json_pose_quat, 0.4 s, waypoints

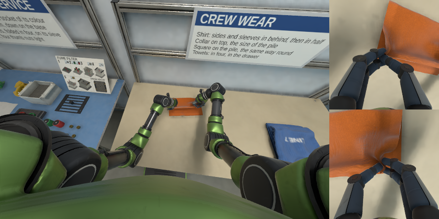R 608 -221 872, 9 0 -100, 13 -99 1, 0, tips 0 -11 145, 12 3 146, -12 1 146. L 562 -3 879, 26 0 -97, 33 -94 9, 0, tips 0 -4 142, 12 -4 147, -12 4 142. Base. Head 6 60. Camera 100 6 1654, 49 5 -87, 10 -100 0
{"right": {"position": [0.608, -0.221, 0.872], "rotation": [0.002, 0.997, 0.063, 0.045], "gripper": 0.000, "thumb": [0.000, -0.011, 0.145], "index": [0.012, 0.003, 0.146], "middle": [-0.012, 0.001, 0.146]}, "left": {"position": [0.562, -0.003, 0.879], "rotation": [0.025, 0.976, 0.174, 0.129], "gripper": 0.000, "thumb": [0.000, -0.004, 0.142], "index": [0.012, -0.004, 0.147], "middle": [-0.012, 0.004, 0.142]}, "base": [0.000, 0.000, 0.000], "head": [0.099, 1.051]}

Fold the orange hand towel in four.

{"right": {"position": [0.603, -0.222, 0.889], "rotation": [0.002, 0.997, 0.063, 0.044], "thumb": [0.000, 0.022, 0.123], "index": [0.012, -0.022, 0.130], "middle": [-0.012, -0.025, 0.130]}, "left": {"position": [0.558, -0.003, 0.896], "rotation": [0.025, 0.976, 0.174, 0.128], "thumb": [0.000, -0.030, 0.122], "index": [0.012, 0.024, 0.130], "middle": [-0.012, 0.020, 0.132]}, "head": [0.096, 1.051]}
